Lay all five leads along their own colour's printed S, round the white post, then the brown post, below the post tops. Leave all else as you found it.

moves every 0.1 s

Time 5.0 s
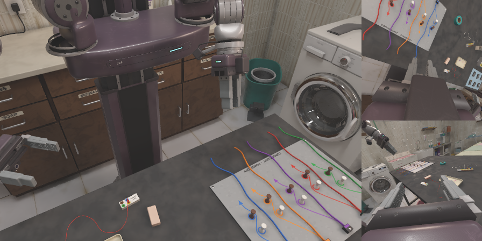C541 R422620349599507484484502401094e392557381 L533605383509588453430472434025e522488432

L506498496503506482500e488501498
Re500501500 L507499497503506482500e492498484
L508499497503506482500
L508498497503505483500
L505499499502503489500
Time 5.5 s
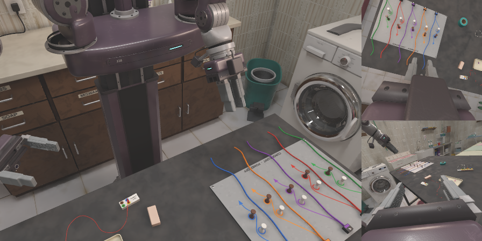C541 R422620349599507484484502401094e392558381 L536604381530584455419498442025e517488426

L503499501501501495500
hold
hold
hold
hold
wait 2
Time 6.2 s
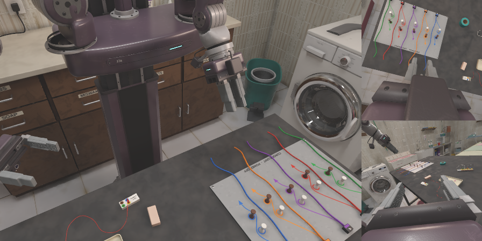C541 R422620349599507484484502401094e392557381 L536604381532584456418500442025e516488424

hold
L498511500
L494524498
L489536497500501501500
L488541496
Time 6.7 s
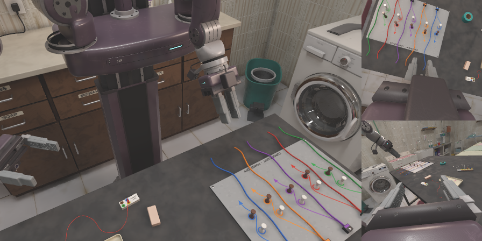C541 R422620349599507484484502401094e392557381 L534613380532584456418500442025e515496417

L487544496500501501500
L487544497
L487542498501501501500
L488538498
L490532499500501501500
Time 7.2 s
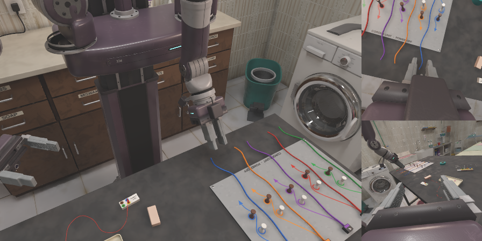C541 R422620349598507484484502401094e392557381 L527637378531585457418501443025e510517405

L492526499
L495515500500501501500
hold
hold
hold
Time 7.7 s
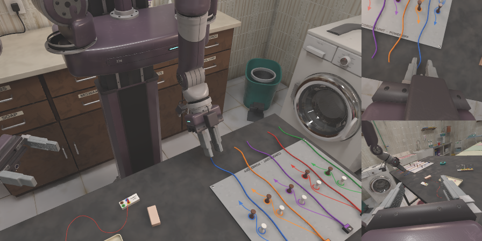C541 R422620349599507484484502401094e392557381 L525642377530585456417500444025e508524402

L505511494
L509522489500499500500
L509524490500498500500
L506519493
L503513497
